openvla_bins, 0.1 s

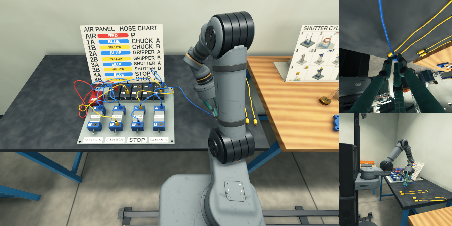R 237 27 735, 47 78 41, 26 -57 78, 16. Base. Head 0 55. Camera 689, 0 -57 -82

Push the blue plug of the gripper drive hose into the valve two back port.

126 116 112 136 116 128 1 128 128 128 128 128
